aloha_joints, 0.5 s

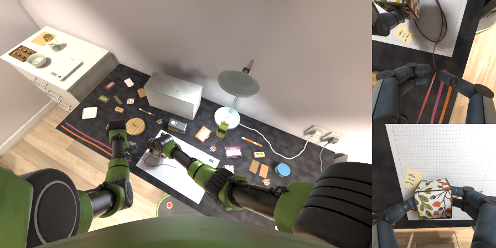R joints -47 15 57 21 -35 149, 417 167 50, 0 0 -100, -42 -91 0, 50, tips 0 -34 133, 12 34 134, -12 34 134. L joints 16 5 73 -15 -111 -44, 400 312 67, 1 -21 -98, -92 38 -9, 14, tips 0 16 129, 12 -15 131, -12 -15 131. Torso joints 778. Base. Head 0 62. Camera 98 2 1015, 47 0 -88, 0 -100 0
[0.281, 0.085, 1.282, -0.265, -1.939, -0.775, 0.11, 0.000, 0.016, 0.129, 0.012, -0.015, 0.131, -0.012, -0.015, 0.131, -0.815, 0.255, 0.999, 0.358, -0.613, 2.592, 0.40, 0.000, -0.034, 0.133, 0.012, 0.034, 0.134, -0.012, 0.034, 0.134, 0.778, 0.000, 0.000, 0.000, -0.001, 1.081]

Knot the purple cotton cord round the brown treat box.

[0.281, 0.084, 1.282, -0.265, -1.939, -0.775, 0.11, 0.000, 0.015, 0.130, 0.012, -0.014, 0.131, -0.012, -0.014, 0.131, -0.815, 0.299, 0.859, 0.414, -0.524, 2.525, 0.28, 0.000, -0.031, 0.132, 0.012, 0.030, 0.134, -0.012, 0.030, 0.133, 0.778, 0.000, 0.000, 0.000, 0.000, 1.080]
